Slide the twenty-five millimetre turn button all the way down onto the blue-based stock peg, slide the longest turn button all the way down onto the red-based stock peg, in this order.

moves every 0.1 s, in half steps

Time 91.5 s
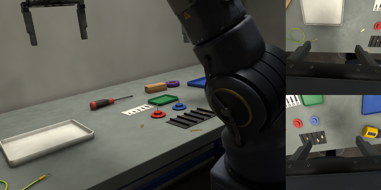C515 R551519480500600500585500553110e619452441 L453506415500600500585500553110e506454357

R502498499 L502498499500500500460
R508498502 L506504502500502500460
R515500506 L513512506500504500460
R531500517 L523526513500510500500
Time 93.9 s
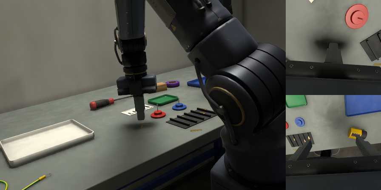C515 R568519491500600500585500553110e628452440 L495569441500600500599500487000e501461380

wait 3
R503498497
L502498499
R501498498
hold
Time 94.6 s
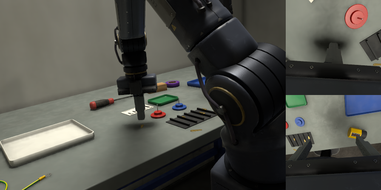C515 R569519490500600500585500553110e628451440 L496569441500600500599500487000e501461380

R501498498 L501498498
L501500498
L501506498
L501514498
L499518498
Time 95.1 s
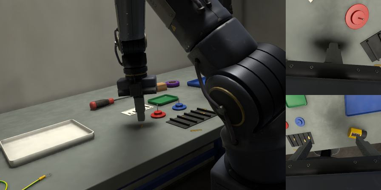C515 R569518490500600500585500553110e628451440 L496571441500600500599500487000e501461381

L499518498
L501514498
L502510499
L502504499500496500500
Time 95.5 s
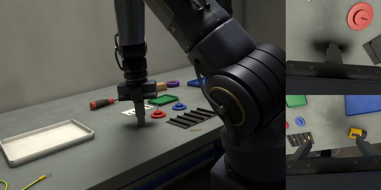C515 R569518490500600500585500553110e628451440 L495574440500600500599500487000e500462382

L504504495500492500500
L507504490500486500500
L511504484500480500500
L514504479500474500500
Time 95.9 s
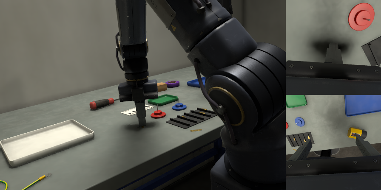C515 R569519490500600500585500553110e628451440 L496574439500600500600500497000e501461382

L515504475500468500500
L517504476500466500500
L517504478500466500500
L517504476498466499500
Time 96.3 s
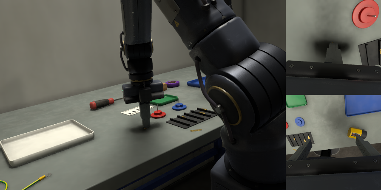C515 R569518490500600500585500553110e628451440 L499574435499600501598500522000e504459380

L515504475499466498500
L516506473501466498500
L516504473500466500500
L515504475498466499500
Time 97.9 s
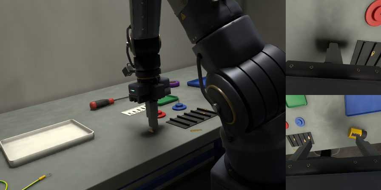C515 R568518490500600500585500553110e628452440 L504571428500600500581500559000e510455375

hold
hold
hold
L500500500500504500500
L496502501500510500500
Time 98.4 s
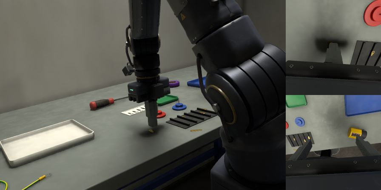C515 R569518490500600500585500553110e628451440 L504571428500600500582500558000e510455375

L491504502500518500500
L487506501500524500500
L489508501500522500500
L492510500502516501500
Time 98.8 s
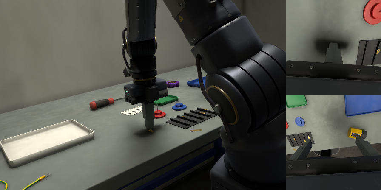C515 R568518490500600500585500553110e628452440 L501572429500600500590500545000e507456376

L496510499502510501500
L501510498
L503506497
L506506493500498500500
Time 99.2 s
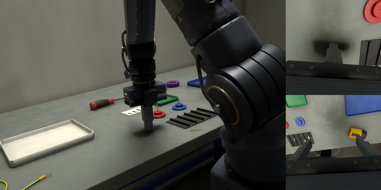C515 R569518490500600500585500553110e628451440 L500574429500600501591500540000e507457377

L510506486500494500500
L514506479498492499500
L517506476498490499500
L518506474499490498500
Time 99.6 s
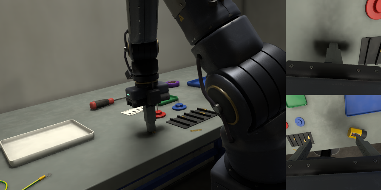C515 R569519490500600500585500553110e628451440 L502574426499600500589500545000e508456375

L518506472501488498500
L518506472500488500500
L520506472498490499500
L521506470498490499500
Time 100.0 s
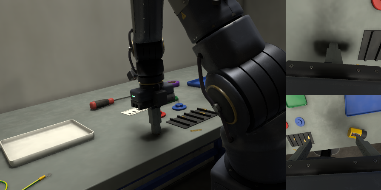C515 R569519490500600500585500553110e628452440 L506574421500600500586500552000e510454372

L518506472500488500500
L518506474500488500500
L517506476498490499500
L515506477498492499500
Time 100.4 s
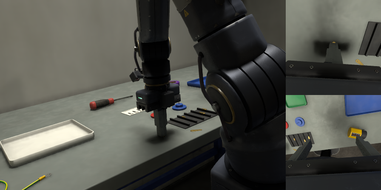C515 R569518490500600500585500553110e628452440 L509574417499600501581500558000e512452369

L512506480498494499500
L508504486
L505496491
L502488494
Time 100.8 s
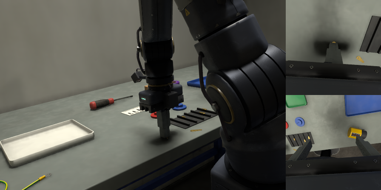C515 R569519490500600500585500553110e628452440 L511574414500600500580500560000e512452367

L497486503
L495488511500502500500
L492490514500504500500
L492492512
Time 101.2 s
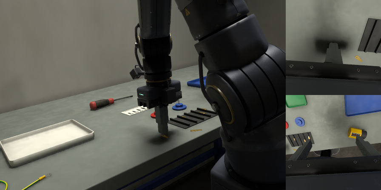C515 R569518490500600500585500553110e628452440 L510571416500600500581500559000e512452367

L496496507500502500500
hold
hold
hold
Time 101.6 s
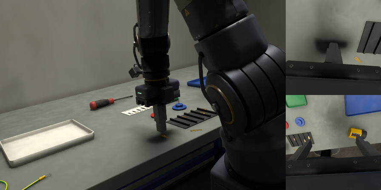C515 R569518490500600500585500553110e628452440 L509571417500600500581500558000e512452367

L501502498502504501500
L501506498502506501500
L501510498500506500500
L501514498500508500500
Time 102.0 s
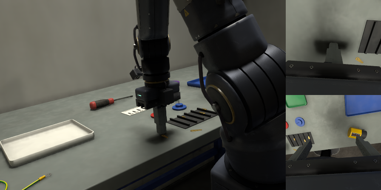C515 R569518490500600500585500553110e628452440 L509572417500600500584500555000e512452368

L501512498
L503510497
L503506497
L506504493
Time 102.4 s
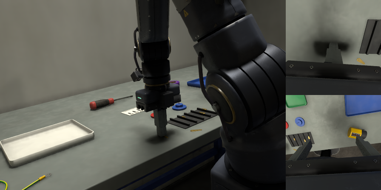C515 R569518490500600500585500553110e628451440 L509574417500600501585500553000e511453369

L510506486498498499500
L514506479
L517506476500496500500
L518506474
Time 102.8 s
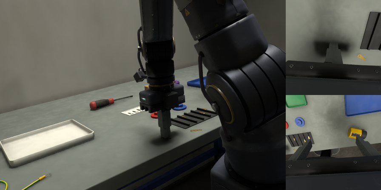C515 R569519490500600500585500553110e628452440 L512574413499600501583500555000e512452367

L518506474
L518506474498496499500
L518506474
L518506474
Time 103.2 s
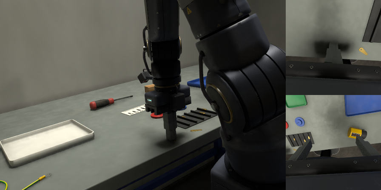C515 R569518490500600500585500553110e628451440 L515574409499600500582500557000e514451365

L518506472501498498500
L518506474501496498500
L516506473498496499500
L515506477
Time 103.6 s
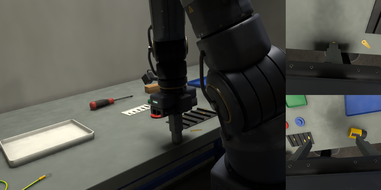C515 R569519490500600500585500553110e628452440 L518574405500600500581500558000e515450361

L512504480500498500500
L508504488500498500500
L504504493
hold
hold
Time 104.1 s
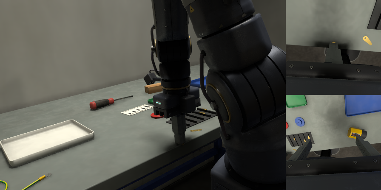C515 R569518490500600500585500553110e628452440 L519574403500600501581500559000e515450359

hold
L504504495
L504504493
L505504491
L504504493
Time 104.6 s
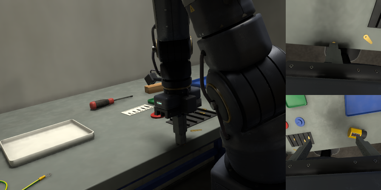C515 R569518490500600500585500553110e628452440 L520574402500600501581500559000e516450359

L504504495
L504500495
L504492495
L503482497500500500514
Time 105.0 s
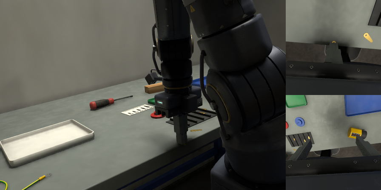C515 R569519490500600500585500553110e628452440 L520573401500600500581500559000e516450358

L504486495
L507496490
L510502486
L510502486500502500500
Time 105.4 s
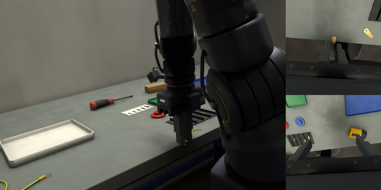C515 R569518490500600500585500553110e628452440 L522572399500600500581500559014e516449354

L507500491
hold
hold
L502504501
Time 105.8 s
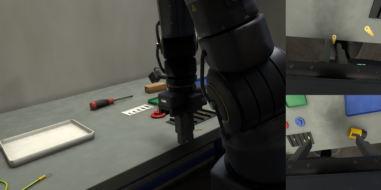C515 R569518490500600500585500553110e628452440 L522572399500600500581500558014e517449354

L502508501
L500510500
L501510498
L501508498
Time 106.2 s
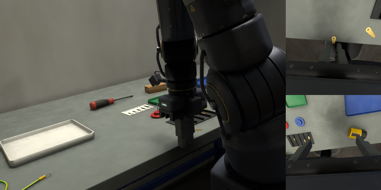C515 R568518490500600500585500553110e628452440 L522574399500600500581500558014e516449357

L501504498
hold
hold
L502500501500500500497
L502500501500500500496
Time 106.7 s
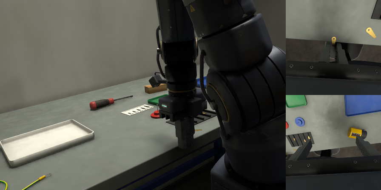C515 R569518490500600500585500553110e628452440 L522575399500600500581500558014e516449358

hold
hold
L501498498500500500497
hold
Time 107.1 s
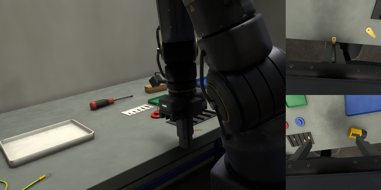C515 R569518490500600500585500553110e628452440 L522575399500600500581500558006e516449358

L501500498
L501500498
hold
L501498498500500500496
hold
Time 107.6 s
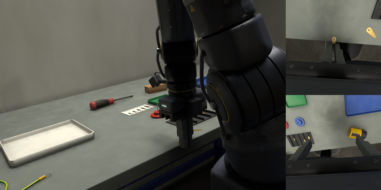C515 R569518490500600500585500553110e628452440 L522575399500600500581500558005e516449358

hold
L501488498500500500509
L502472501
L501446504
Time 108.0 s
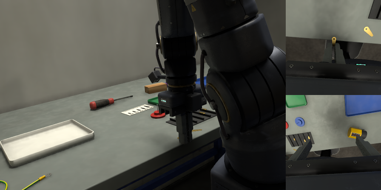C515 R569518490500600500585500553110e628452440 L522571399500600500581500558006e516449354

L503430513500500500509
L509438544500500500509
L512462576
L516482600
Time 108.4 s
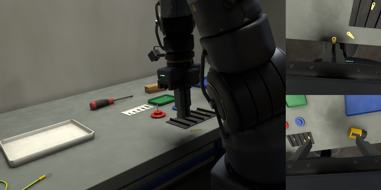C515 R568518490500600500585500553110e628452440 L524559411500600500581500558006e518449351

L517494604
L517498604
L515500604
L515500602
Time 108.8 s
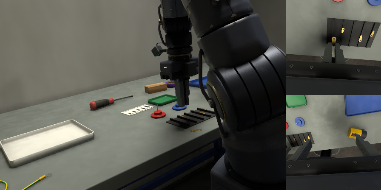C515 R569518490500600500585500553110e628452440 L527559434500600499581501558006e518451372

L515500604
L515500602
L515498597
L513500580
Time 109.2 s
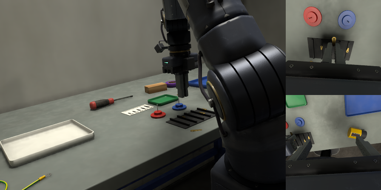C515 R569519491500600500585500553110e628451440 L530559456500600499581500558006e521456390

L510502561
L505504541
L502508530
L502514517
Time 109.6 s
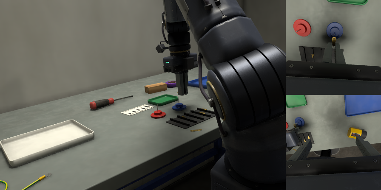C515 R569518491500600500585500553110e628451440 L531561465500600500581500558006e522461399

L502516507
L499510502
hold
hold
hold
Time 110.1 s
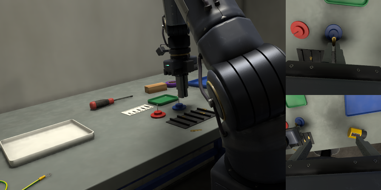C515 R569518491500600500585500553110e628451440 L531563466500600500581500558006e522462400

hold
L499500498
L499504498
L499506498
L501506498
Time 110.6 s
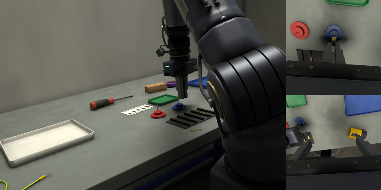C515 R569519491500600500585500553110e628451440 L531564466500600500581500558006e522462401

L501504498
L501502498
L501502498
L501502498
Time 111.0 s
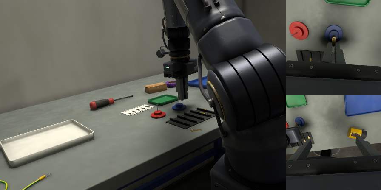C515 R569519491500600500585500553110e628451440 L531565466500600500581500558006e522463401

L501502498
hold
hold
hold
L501504498
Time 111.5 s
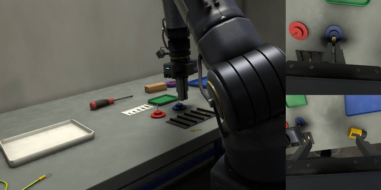C515 R569518491500600500585500553110e628451440 L531565466500600500581500558006e522463401

L501508498
L499514498
L501516498
L501514498
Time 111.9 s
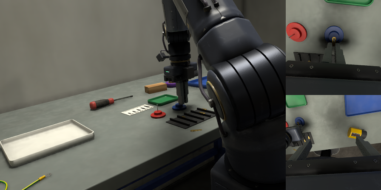C515 R569519491500600500585500553110e628451440 L531569466500600500581500558006e522464403

L501512498
hold
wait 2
L501498498500500500511
hold
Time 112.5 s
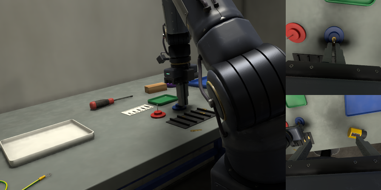C515 R569518491500600500585500553110e628451440 L531570466500600500581500558006e522464404

hold
hold
hold
hold
L501494498
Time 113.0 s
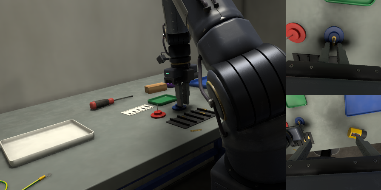C515 R569518491500600500585500553110e628451440 L531570466500600500581500558017e522464404

L501484498
L500464492502496501500
L500446484502492501500
L499448460500478500483
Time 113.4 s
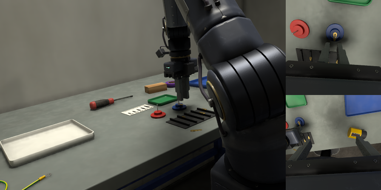C515 R569519491500600500585500553110e628451440 L531563465500600501580500561017e523461399

L498474427500460500500
L498494404500446500500
L497502399500444500500
L495506397498442499500
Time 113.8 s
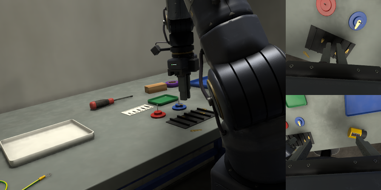C515 R569518490500600500585500553110e628451440 L531560446500600501553500585005e524453384

L497506399498444499500
L497508406498446499500
L498510418500454500500
L497518435500464500500
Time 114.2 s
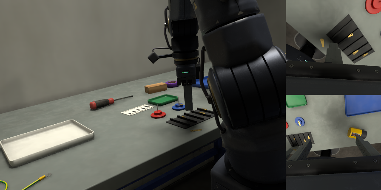C515 R569518490500600500585500553110e628452440 L530562426500600500515500599000e525449370

L499526452500474500500
L501530467498482499500
L500528484
L500520494500498500500
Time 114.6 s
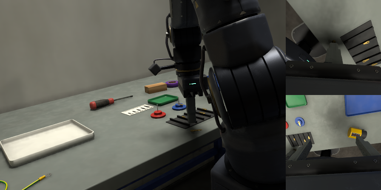C515 R569518490500600500585500553110e628452440 L530568419500600500501500600000e525448370

hold
hold
hold
L502506501
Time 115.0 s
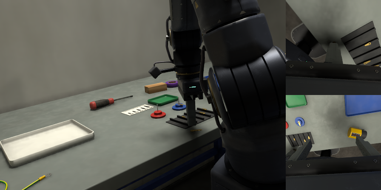C515 R569518490500600500585500553110e628452440 L530569419500600500501500600000e525449371

L501514502
L501518502
L502518499
L501514498
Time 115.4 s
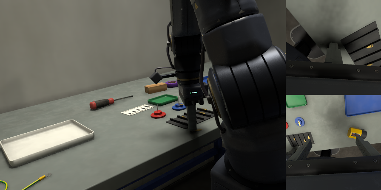C515 R569519491500600500585500553110e628452440 L530573419500600500501500600000e526450375

L501510498
L501506498500504500500
L503506497500510500500
L504506495500520500500
